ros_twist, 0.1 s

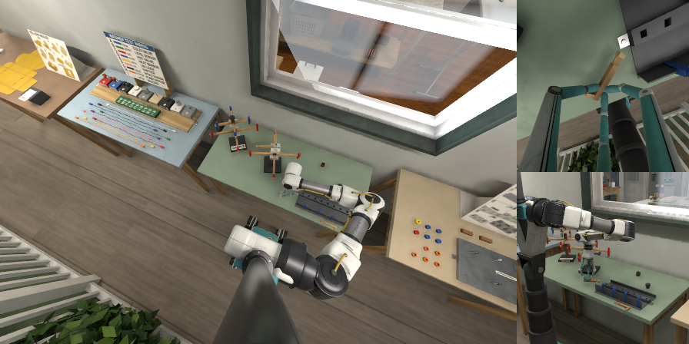R 387 -26 48, -16 -5 -99, -80 -58 16, 9, tips 0 -14 198, 7 7 197, -6 7 197. Base. Camera 37 18 1179, 35 15 -92, 39 -92 0

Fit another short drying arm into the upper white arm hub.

twist: {linear: {x: 0.068, y: 0.073, z: 0.144}, angular: {x: 0.60, y: 0.44, z: -1.00}}
gripper: {position: 0.000}
thumb: {thumb_x: 0.000, thumb_y: 0.000, thumb_z: 0.000}
index: {index_x: 0.000, index_y: 0.000, index_z: 0.000}
middle: {middle_x: 0.000, middle_y: 0.000, middle_z: 0.000}
cmd_vel: {linear: {x: 0.000, y: 0.000}, angular: {z: 0.00}}
